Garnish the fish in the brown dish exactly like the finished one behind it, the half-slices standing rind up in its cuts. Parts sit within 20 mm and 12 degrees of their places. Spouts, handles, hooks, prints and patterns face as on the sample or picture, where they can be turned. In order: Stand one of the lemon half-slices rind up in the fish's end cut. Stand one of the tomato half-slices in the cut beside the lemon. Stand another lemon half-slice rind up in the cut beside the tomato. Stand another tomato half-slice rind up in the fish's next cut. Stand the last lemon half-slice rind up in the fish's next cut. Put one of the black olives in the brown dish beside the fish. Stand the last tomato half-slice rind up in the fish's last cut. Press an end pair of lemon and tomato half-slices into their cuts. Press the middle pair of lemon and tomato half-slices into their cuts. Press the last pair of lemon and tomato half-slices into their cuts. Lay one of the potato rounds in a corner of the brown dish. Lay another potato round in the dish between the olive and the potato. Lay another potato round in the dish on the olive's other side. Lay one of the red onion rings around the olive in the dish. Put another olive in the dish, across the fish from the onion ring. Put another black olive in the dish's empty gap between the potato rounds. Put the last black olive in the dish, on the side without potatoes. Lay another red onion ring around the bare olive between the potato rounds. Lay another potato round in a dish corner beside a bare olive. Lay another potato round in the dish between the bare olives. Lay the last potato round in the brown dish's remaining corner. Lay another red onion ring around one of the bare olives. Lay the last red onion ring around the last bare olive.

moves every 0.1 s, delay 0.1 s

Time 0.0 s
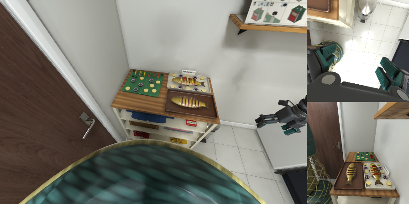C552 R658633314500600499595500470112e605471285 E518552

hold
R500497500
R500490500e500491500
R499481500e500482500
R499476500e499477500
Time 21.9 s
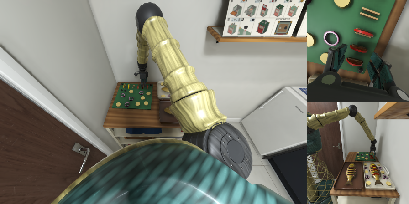C550 R478682463500600500505500600068e498532388 E460550

R501515500
R501516500
R500513500
R500507500
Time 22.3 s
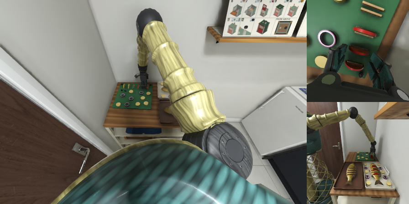C551 R478689463500600500505500600068e498537390 E460550

R500503499
hold
hold
R500500499500500500487
hold
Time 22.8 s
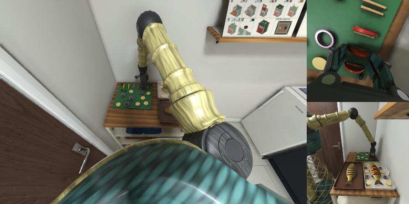C551 R478690463500600500505500600068e498538390 E460551

hold
hold
hold
hold
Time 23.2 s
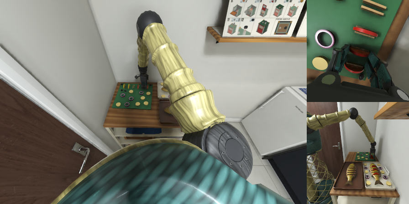C550 R478690463500600500505500600056e498538390 E460551

R500498500
R500497500
R500495499
R500493499
R499489499
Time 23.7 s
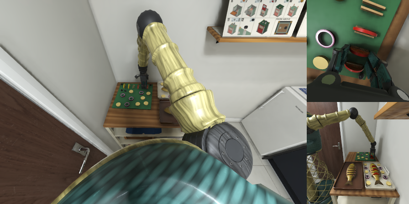C551 R478689463500600500505500600056e498536390 E460551

R500483499e499487495
R505473495e502476492
R512465488e508465489
R522468477e515460488
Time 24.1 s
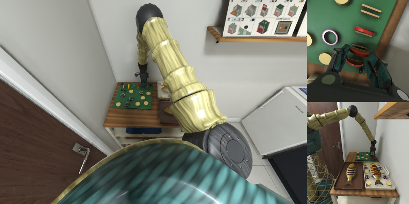C551 R480680461500600500505500600056e500526386 E460550

R532476468e520461489
R537486464499499500500e523467491
R538493463
R539499462
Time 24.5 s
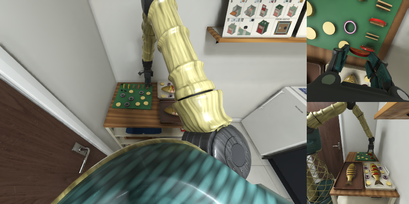C550 R494671449500600500504500600056e510511383 E460550

R539500462500499499500
R540500461
R538499461
R539500462499499500500
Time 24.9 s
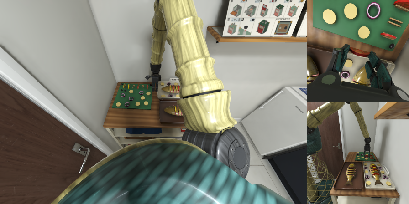C550 R509671434500600501503499600056e518505381 E460550

R539500463
R540500462
R538500462
R538500462500499499500
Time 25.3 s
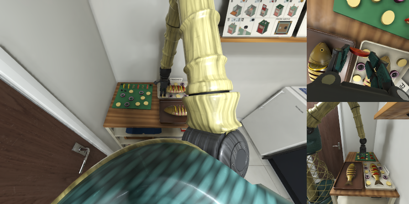C551 R528671416499600500502500600056e534498378 E460550

R538500462
R539501462
R539502463499499500500
R538504464
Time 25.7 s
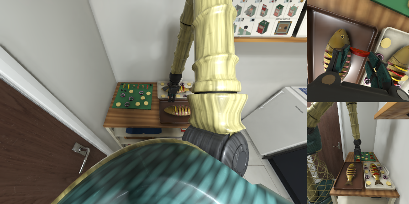C550 R545671400500600501501499600056e548495376 E460551

R535507466
R526511474500500499500
R517513482
R508512492
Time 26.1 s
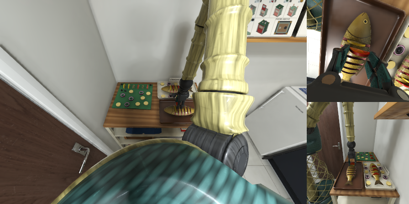C550 R558675387499600500500500600056e558497377 E460551

R502509497
R500505500
hold
R499500499
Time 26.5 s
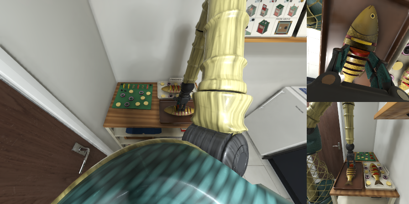C551 R559678386500600500500500600056e558500379 E460550

hold
hold
hold
R500504500
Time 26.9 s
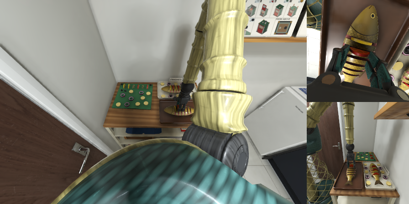C551 R559678386500600500500500600056e558500379 E460551

R500508499
R500509499
R500507500
R500504500
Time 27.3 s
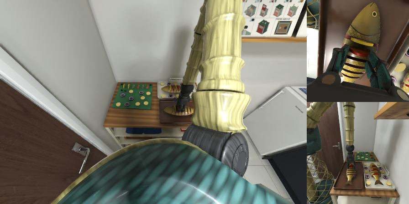C551 R560682386500600500500500600056e558503381 E460551

hold
hold
R499500499500499500512
hold
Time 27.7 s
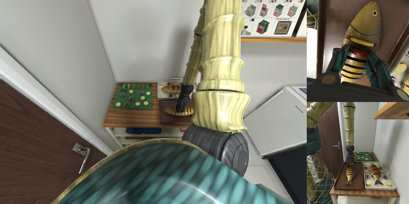C550 R560682386500600500499500600057e558504381 E460551

R499500500500500500500
hold
hold
R500499499
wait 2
